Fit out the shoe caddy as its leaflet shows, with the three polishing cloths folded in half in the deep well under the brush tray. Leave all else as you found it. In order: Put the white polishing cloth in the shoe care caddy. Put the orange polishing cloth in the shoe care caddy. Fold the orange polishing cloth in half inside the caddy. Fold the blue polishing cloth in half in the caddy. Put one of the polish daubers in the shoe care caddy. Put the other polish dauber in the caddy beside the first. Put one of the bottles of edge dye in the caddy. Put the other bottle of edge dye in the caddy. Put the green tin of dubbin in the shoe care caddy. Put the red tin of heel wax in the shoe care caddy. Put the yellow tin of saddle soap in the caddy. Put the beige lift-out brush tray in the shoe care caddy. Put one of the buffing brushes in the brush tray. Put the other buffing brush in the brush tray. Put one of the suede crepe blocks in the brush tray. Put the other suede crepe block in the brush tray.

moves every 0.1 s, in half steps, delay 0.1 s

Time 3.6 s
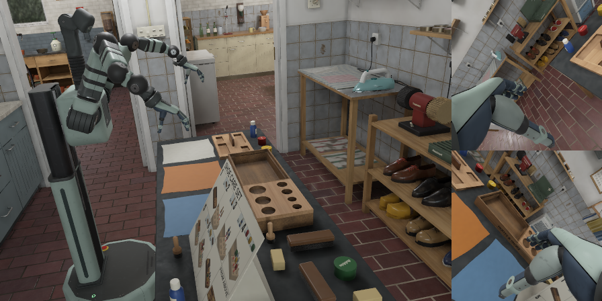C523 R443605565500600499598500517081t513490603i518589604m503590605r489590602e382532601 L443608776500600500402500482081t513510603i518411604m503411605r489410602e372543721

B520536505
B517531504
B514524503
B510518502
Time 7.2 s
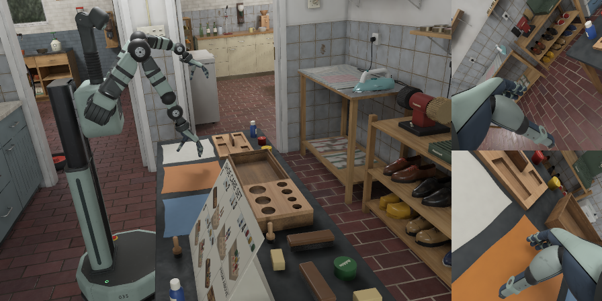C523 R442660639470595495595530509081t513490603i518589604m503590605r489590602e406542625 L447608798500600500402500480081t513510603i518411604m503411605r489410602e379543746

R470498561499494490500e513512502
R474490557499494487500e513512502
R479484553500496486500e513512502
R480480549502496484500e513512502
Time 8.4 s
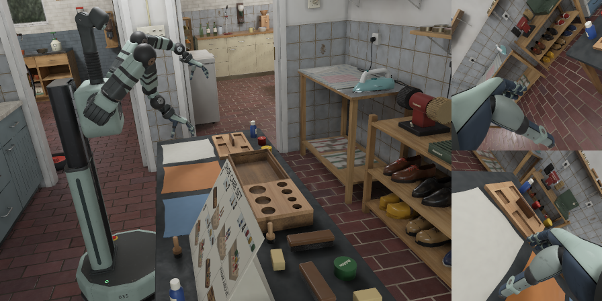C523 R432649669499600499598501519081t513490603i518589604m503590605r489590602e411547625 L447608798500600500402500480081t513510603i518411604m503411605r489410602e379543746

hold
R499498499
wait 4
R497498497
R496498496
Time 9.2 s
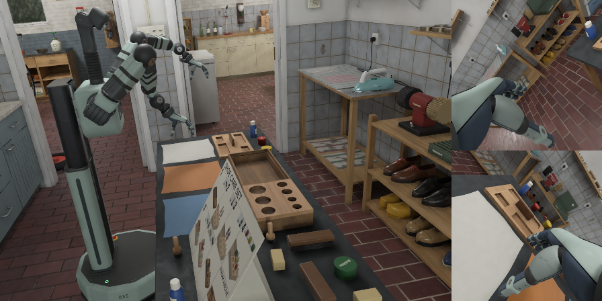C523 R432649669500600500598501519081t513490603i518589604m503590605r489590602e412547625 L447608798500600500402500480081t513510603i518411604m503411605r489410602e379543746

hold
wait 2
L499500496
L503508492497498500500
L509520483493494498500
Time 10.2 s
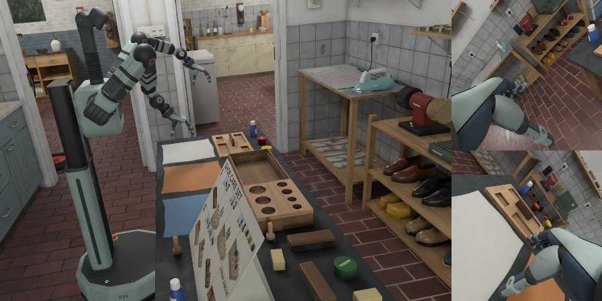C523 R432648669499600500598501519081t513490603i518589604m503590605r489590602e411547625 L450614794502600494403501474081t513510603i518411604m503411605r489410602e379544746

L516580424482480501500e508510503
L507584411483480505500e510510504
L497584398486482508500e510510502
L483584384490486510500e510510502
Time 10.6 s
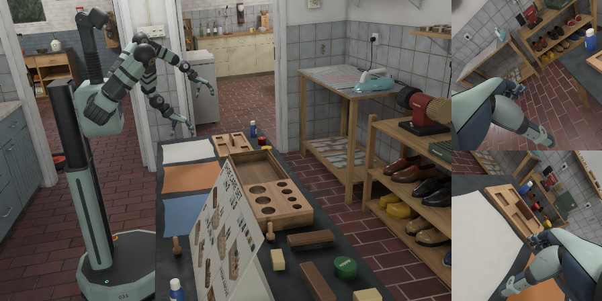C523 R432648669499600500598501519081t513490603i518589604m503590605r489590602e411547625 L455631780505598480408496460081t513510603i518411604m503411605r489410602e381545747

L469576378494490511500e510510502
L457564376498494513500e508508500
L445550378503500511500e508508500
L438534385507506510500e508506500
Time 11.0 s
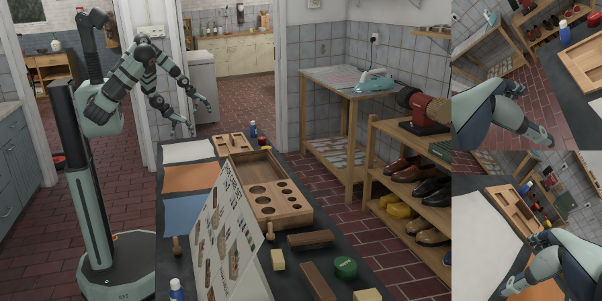C523 R432648669499600500598501519081t513490603i518589604m503590605r489590602e411547625 L449650751498596473414485452081t513510603i518411604m503411605r489410602e382546747

L435520396511512509500e507506499
L434506411514516503500e506506500
L441494426516520499500e504504502
L448486439517522495500e504504502
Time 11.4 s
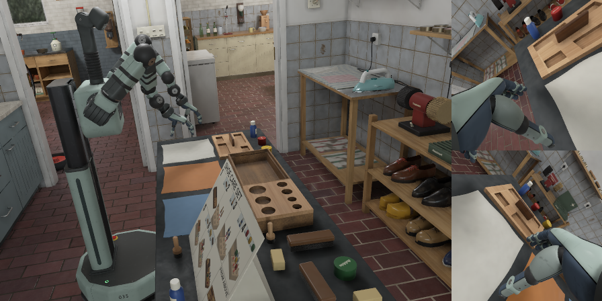C523 R432648669499600500598501519081t513490603i518589604m503590605r489590602e411547625 L436656728491598481411484457081t513510603i518411604m503411605r489410602e383547747

L455480452516522493500e503504500
L463476461513522490500e501502501
L472478471512520489500e501502501
L479480478510516490500e501504501
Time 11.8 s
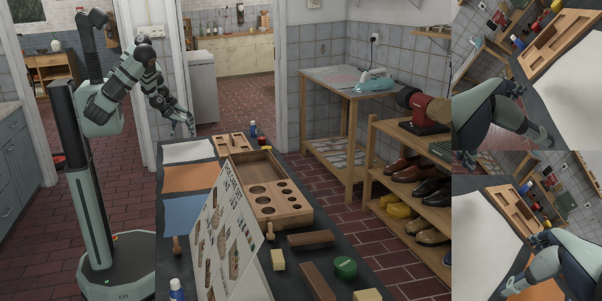C523 R432648669499600500598501519081t513490603i518589604m503590605r489590602e412547625 L426652717494600494404493472081t513510603i518411604m503411605r489410602e383547747

L485484484507512493500e501502501
L492490491503506494500e501502501
L496496496
hold
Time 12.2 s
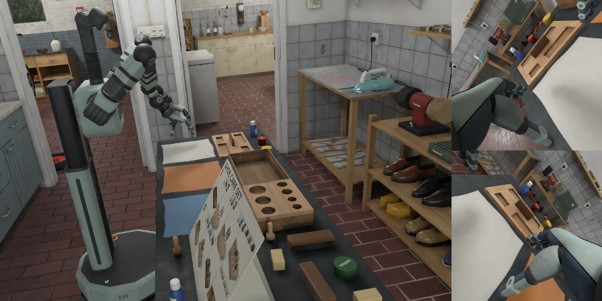C523 R432648669500600500598500519081t513490603i518589604m503590605r489590602e411547625 L424649714500600500402500480081t513510603i518411604m503411605r489410602e383547747

hold
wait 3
L496498498
hold
hold
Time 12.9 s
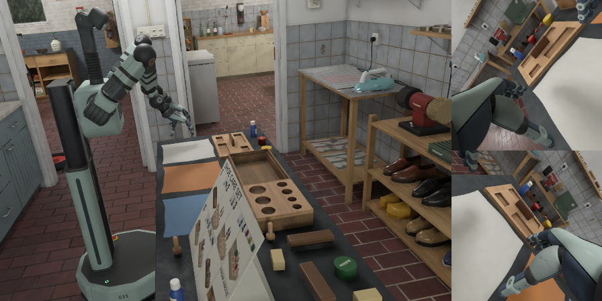C523 R432648669499600500598501519081t513490603i518589604m503590605r489590602e411547625 L423648714500600500402500480081t513510603i518411604m503411605r489410602e383547747

hold
R501504499t500502501i500498501m500497500r500497500 L500504497t500498501i500502501m500503500r500503500
R503512497t500506501i500494501m500494500r500494500 L503512497t500494501i500506501m500506500r500506500
R509524497t500509501i500491501m500491500r500491500 L509524497t500491501i500509501m500509500r500509500
R511534497i500489500m500489500r500490500 L513532496i500511500m500511500r500510500
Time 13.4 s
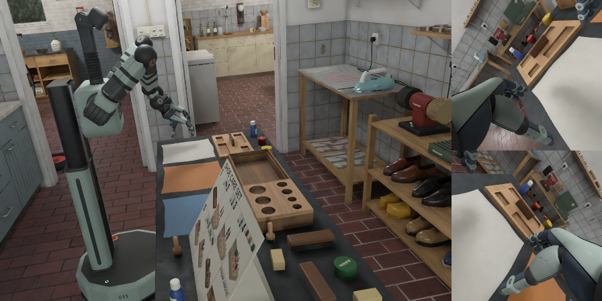C523 R433650669500600500598500519081t513492604i518587605m503587605r490587602e412548626 L424650714500600500402500480081t513508604i518413605m503413605r490413602e385548746

R511540497t500505500i500496500m500495500r500495500 L513540496t500495500i500504500m500505500r500505500
R511546497t500505500i500496500m500495500r500495500 L511546497t500495500i500504500m500505500r500505500
R507546499t500505500m500499500 L507546499t500495500m500501500
R501546499t500515501i500491501m500496500 L503544497500500500500t500485501i500509501m500504500
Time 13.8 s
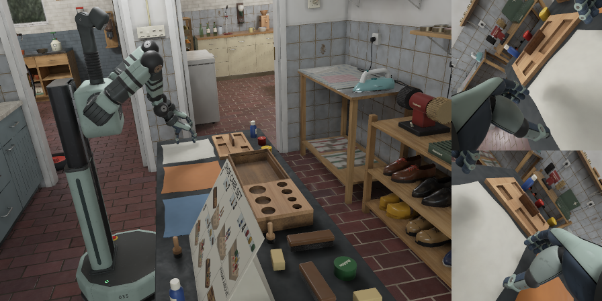C523 R436660668499600500598501519064t513501604i518577605m503578605r490578602e417555628 L427660714500600500402500480064t513499604i518423605m503423605r490422602e392555745

R499544499t500501500i500500499m500499500 L499544499t500499500i500500499m500501500
R499542499i500501500m500499500 L499542499i500499500m500501500
R499538499 L499538499
R499532499i500501500 L499532499i500499500
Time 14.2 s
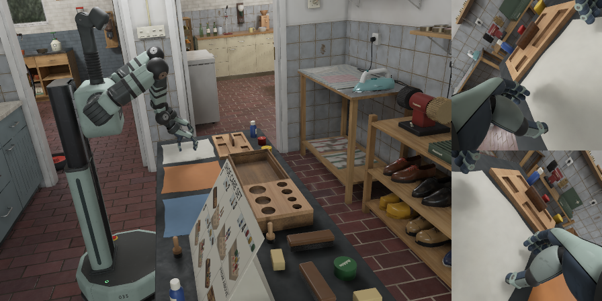C523 R436670668500600500598501519058t513505605i518575605m503576605r490576602e421563633 L427670714500600500402500481058t513495605i518425605m503424605r490424602e398563743

R497522497t500499500 L497522497e511528506
R497514500 L499512499e505520509
L497506500e503508506
hold
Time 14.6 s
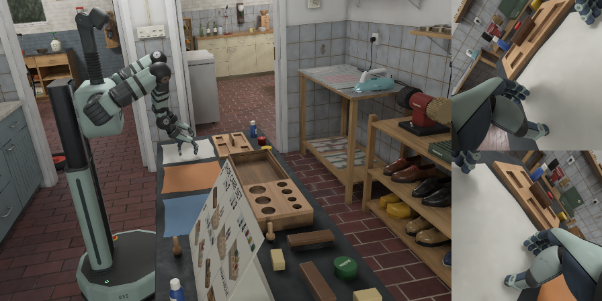C523 R436674668500600500598501519060t513503605i518575605m503576605r490576602e422568635 L427674714500600500402500480060t513497605i518425605m503424605r490424602e400569743

hold
hold
R499502499 L497500497
R499504499 L497504497
R497506497 L499508499
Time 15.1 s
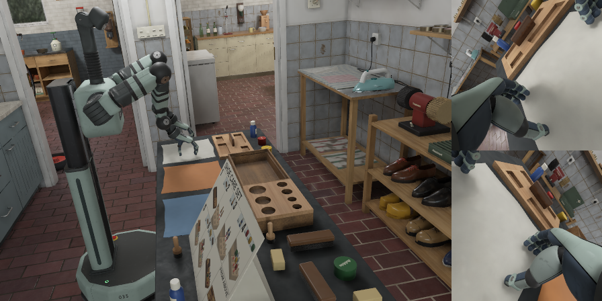C523 R436675668500600500598500519060t513503605i518575605m503576605r490576602e422568635 L427675714500600500402500480060t513497605i518425605m503424605r490424602e401569743

R497508500 L499510499
R497510500 L499510499
R499510499 L499508499
R499508499 L499506499
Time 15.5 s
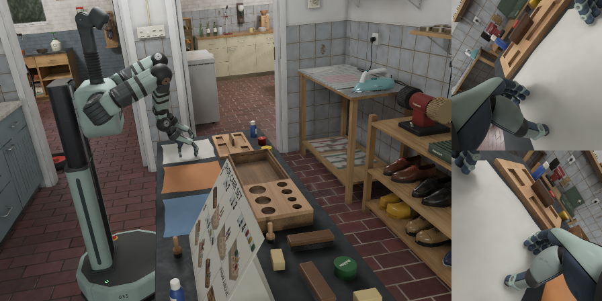C523 R436677668500600500598500519060t513503605i518575605m503576605r490576602e423570636 L427677714500600500402500481060t513497605i518425605m503424605r490424602e402571743

R497506500 L499506499
hold
hold
hold
hold
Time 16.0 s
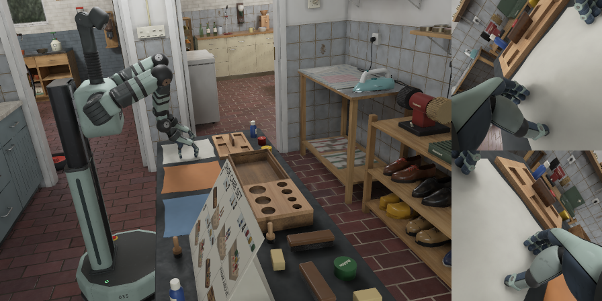C523 R436678668500600500598500519060t513503605i518575605m503576605r490576602e423571636 L427678714500600500402500481060t513497605i518425605m503424605r490424602e402572743

R499504499 L497502500
R499506499 L497504500
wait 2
Rt500503500i500496500m500496501r500497500 Lt500497500i500503500m500504500r500504500
Rt500506500i500493500m500493501r500493500 Lt500493500i500507500m500507500r500507500
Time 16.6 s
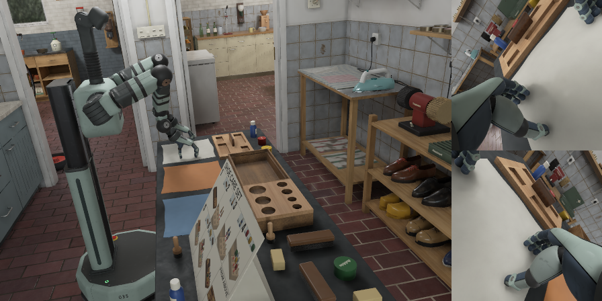C523 R436678668500600500598500519060t513503605i518575605m503575605r490576602e423571637 L427678714501600500402501481060t513497605i518425605m504424605r490424602e402572743

Rt500510500i500490500m500490501r500490500 Lt500490500i500510500m500510500r500510500
Rt500511500i500489500m500488500r500489500 Lt500488500i500511500m500512500r500511500
Rt500511500i500493500m501500500r500490500 Lt500488500i500510500m500499500r500510500
Rt500510500i500495500m500501500r500495500 L496504498t500489500i500505500r500505500
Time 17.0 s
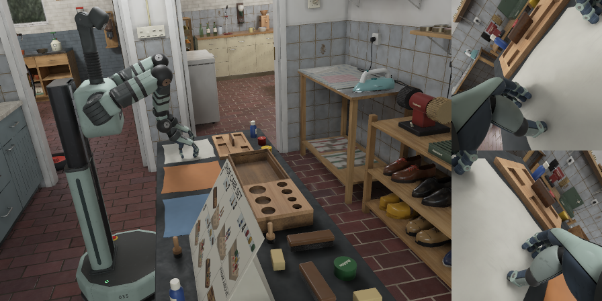C523 R437678669501600500598499519047t513509605i518566605m503573606r490567602e423571637 L428678714501600500402501481048t513492605i518434605m504429605r490433602e402572743

Rt500504500m500497500 Lt500496500m500502500r500502500
Rt501517497i500490498m500491499 Lt501483497i500510498m500508499r500501500
Rt502529491i499483495m500485498r500499500 Lt502471492i499517495m500513498
Rt503533489i499482495m501484498r500498500 Lt503466489i499520494m500514497r500502500
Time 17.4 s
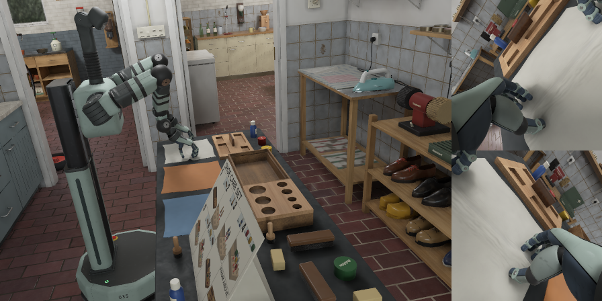C523 R436678668500600500598500519035t513518604i518557605m503573605r490562602e423571636 L427678714500600500402500481036t513484604i518441605m504431605r490439602e402572743

Rt503524490i500485496m501484498r500495500 Lt503474490i500516495m500514498r500505500
R492504497t501510496m500487498r500493500 Lt501489496i500509498m500511499r500508500
Rt500502500i500492498m500493499r500493500 Lt500497500i500505500m500506500r500508500
Rt500497502i499494499m500498501r500493500 Lt500501502i500504500m500503501r500507500
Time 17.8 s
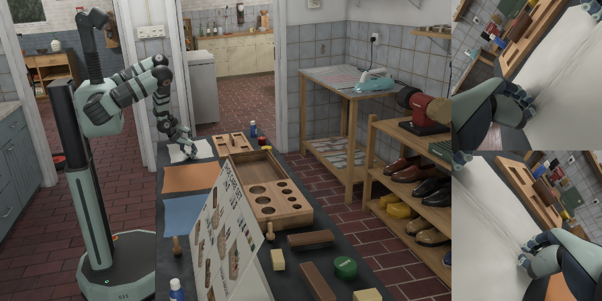C523 R437678668500600500598500519001t514539598i518549603m504557603r490556602e423571637 L428679714500600500402500481002t514463599i518452603m504445603r490445602e402573743

Rt499495503i499495500r500495500 Lt499504502i500503500r500506500
Rt500493503i500496500r500496500 Lt499506503i500503501r500505500
Rt500494503i500497500m500500501r500497500 Lt499506503i500502501m500500501
Rt500494502i500498500r500497500 Lt500505502i500500501r500502500
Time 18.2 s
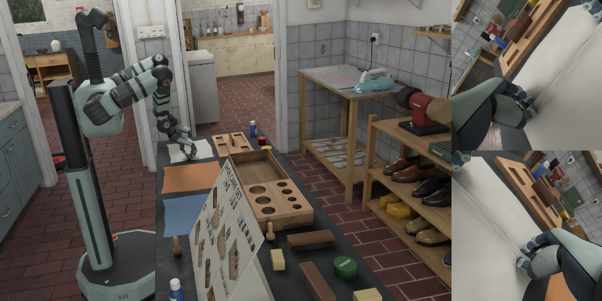C523 R437678669500600500598500519005t513535601i517548604m504556604r490550602e423571636 L428679714500600500402500481004t513467601i518453604m504447604r490451602e402572743

Ri500499500 Lt499506502i500496501m500500501r499500500
Rt499496501 Lt500509501i500488501m500496501r500490500
Lt499513501i500482500m500492501
Rt500497501i500499500 Lt500514501i500482500m499491501
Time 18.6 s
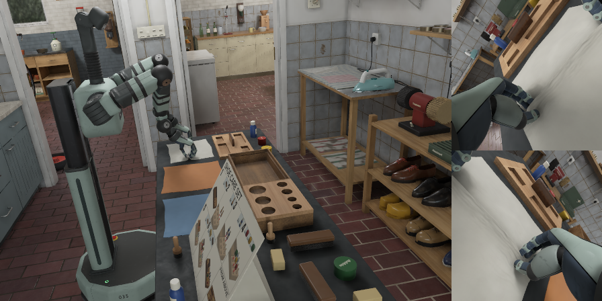C523 R437678669500600500598500519011t513529603i517548605m504556605r490548602e423571636 L428678714500600500402500481009t513471603i517452604m504447604r489451602e402572743

Rt500498501 Lt500513501i500485500m499491501r500494500
Lt500511501i500491500m499493501
Lt500510501i500498501
Li500505501
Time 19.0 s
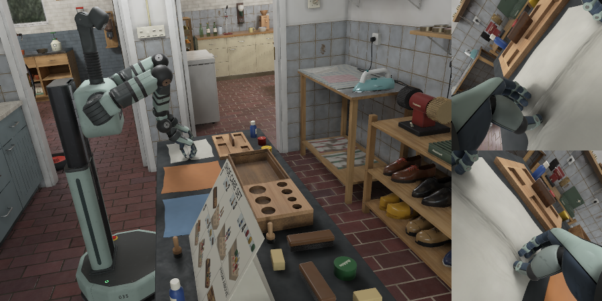C523 R437678668500600500598500519012t513527604i517548605m504556605r490548602e423571636 L428678714500600500402500481032t513481604i517433605m503440604r489441602e402572743

Rr500499500 Li500508501m500496502
Rt501508498i500494499m500497500 Li500508500
Rt502519493i499488496m500494499 Li500509499m501498501
Rt504529486i499482492m500491497 Lt500501500i500509499m501499501
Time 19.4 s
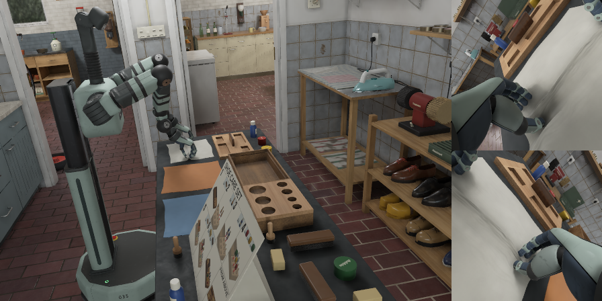C523 R437678668500600500598500519009t513530603i518548605m504555605r490547602e423571636 L428678714501600500402501480037t513487605i517436606m503438605r489440602e402572743

Rt503525487i499482491m500491497r500498500 Lt499500500i500506499
Lt499499501i500501500m500500501
Ri499481491 Lt499498501i500498501
Rt503524487i499480491m500493497r500498500 Lt499497501i500497501m500501501
Lt499496500m500502500
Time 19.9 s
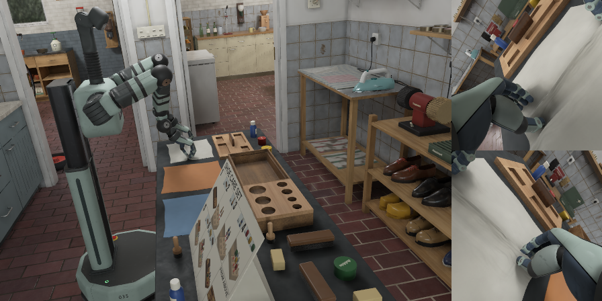C523 R437678668500600500598500519000t514536602i518547605m504551604r490546603e423571636 L428678714501600500402501480033t513486605i517442605m503437606r489440602e402572743

Ri498479491m500492497r500498499
Rt503525486i498479490r500498499 Lt499495499m501503500
Ri498479490r500497499 Lm501504500
Ri498478490m500491497 Lt499494499m501505500
Lt499495499
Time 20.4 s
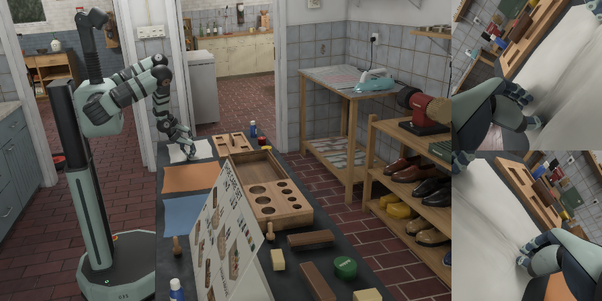C523 R437678668500600500598500519000t514535602i518546606m503551604r489543602e423571636 L428678714501600500402501480031t512483605i517441606m503438606r489440602e402572743

Lm500505500
Rt504527485i498478489r500499500 Lt500497499m500505499
Rm501491496 Lt501500500
Lt501502500m500505499
Rr500499500
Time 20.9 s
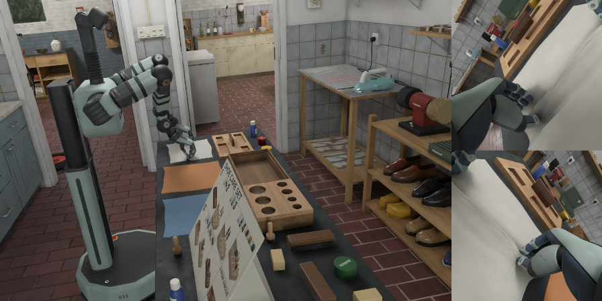C523 R437678669500600500598500519000t513535603i518545606m503550605r489542602e423571636 L428678714501600500402501481026t512479604i517441606m503439606r489440602e402572743

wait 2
Lt500501500i501500499
Lm500498500
Lm500497500
Lt500502501
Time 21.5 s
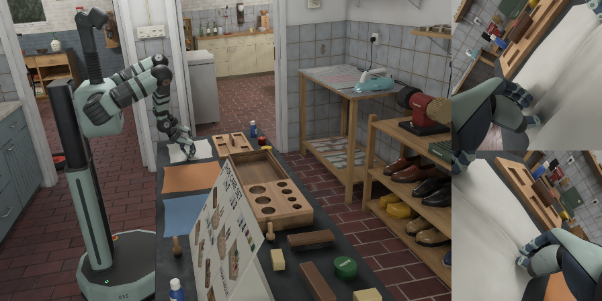C523 R437678668500600500598500519000t514535603i518545606m504550605r489542602e423571636 L428678714501600500402501480026t513480604i518440605m503443605r489440602e402572743

Lm500497501
Lt500503501m500497501
Lt500504501m500497501
hold
Lm500497501
Lt500505501m500497501
hold
Lt500506501
Lm500497501
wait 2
Lt501507501m500496501
Lt501507500
hold
Lt501507500
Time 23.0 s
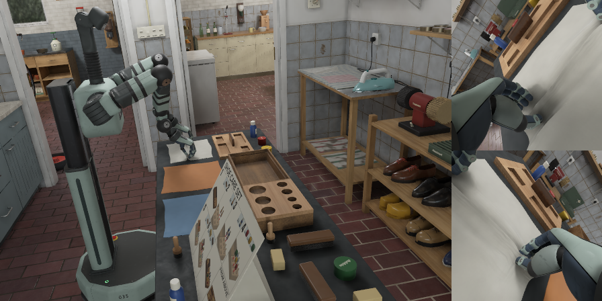C523 R437678668500600500598500519000t514535603i518545606m504550605r489542602e423571636 L428678714500600500402500480027t512480605i518440605m504440605r489440602e402572743

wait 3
Lt500503501
hold
hold
Lt500502500m499497501
hold
Lm499498501
hold
Lt500501501
hold
hold
Lm500498501
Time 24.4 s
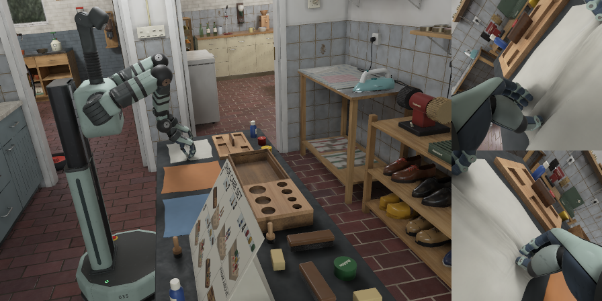C523 R437678668500600500598499519000t514535603i518545606m504550605r489542602e423571636 L427678714500600500402500481029t512482605i518440605m503440605r489440602e402572743

Lt501501500
hold
Lm501499501
Lt501500500
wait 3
Lt500499500
Li499499501m500498501r500499500
Rt502522489i498484492m500495497r500504501 Lt500504500i499496501m500494501r500495500
R494504497t500500499i499503499m500508500r499515502 Lt499508499i500493500m500489500r500492500
Rt499476502i499522500m500517501r499529501 L499502499t499514499i500490500m500484500r500490500
Rt499468502i499525500m500521501r500530499 L499502499t499519499i500484499m500479499r500489500
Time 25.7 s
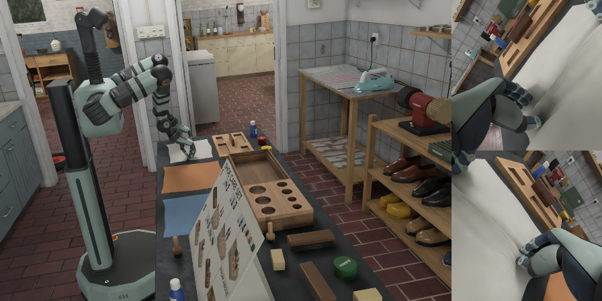C523 R437678668500600500598500519001t514535602i519547606m504551604r489546603e423571636 L427678714500600500402500481032t513483604i518438605m504439605r489436602e402572743

R499502499t499468502i499527500m500517501r501521498 Lt500517499i500484499m500480499r500491500
Rt500479499i499530498m500517500 Lt500506500i500487499m499484499
Rt500493499i499526496m500513499 Li500497500
Rt500499500i500520496m500511500 Lt500497501i500504501m500497500r500501500
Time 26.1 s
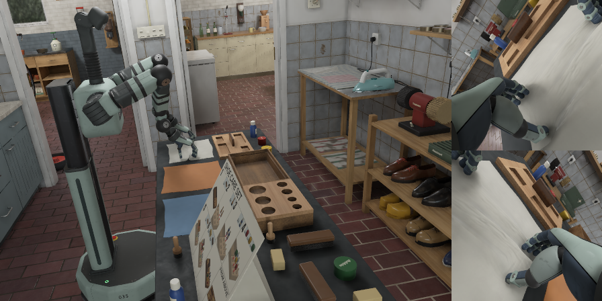C523 R436678668500600500598500519054t513503605i517570606m504571605r489575602e423571636 L427678714500600500402500481068t512499604i518421604m504418604r489425603e402572743

Rm499507500 Lt501489501i500511501m500506501r500504500
Lt501480499i500514500m500511501
Rt500502500i501497501r500499500 Lt502472497i500517499m500513500
Rt500509500i501487503m500496501r500496500 Lt501477497m500511500r500503500
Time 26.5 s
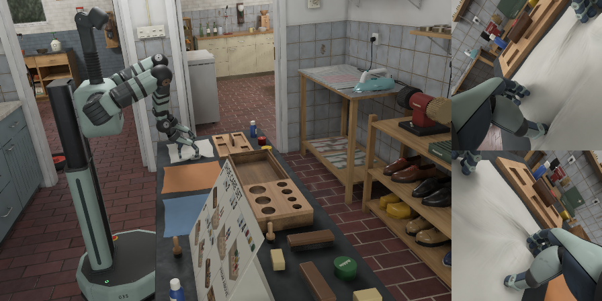C523 R436678669500600500598500519069t513502605i517586603m504582605r489576602e423571637 L427678714500600500402500481057t513493605i518428605m503419605r489427602e402572743

R500502497t501518499i501481503m500492501 Lt501487498i500510499m500511500r500505500
Rt501525497i500480501m500490500 Lt500498500m500511500r500508500
Rt501517498r500497500 Lt499503501r500510500
Rt500508499i500491499m500490500r500494500 Lt499505501r500510500
